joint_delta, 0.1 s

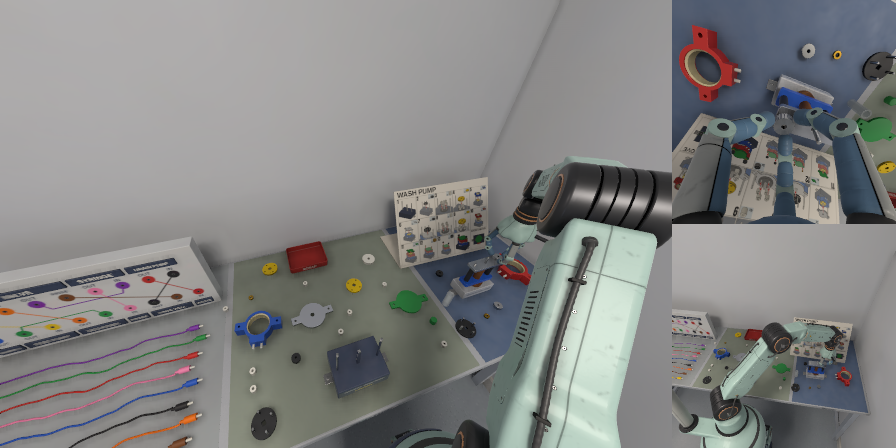R joints 53 39 75 6 63 -137, 352 -476 159, 0 1 -100, 17 99 1, 26, tips 0 -21 146, 20 10 147, -17 12 146. Torso joints 289. Base. Camera 52 183 700, 73 -24 -64, -32 -95 0

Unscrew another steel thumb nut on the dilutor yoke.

R499497503497497782501t500500500i501501500m500499500 B500500500
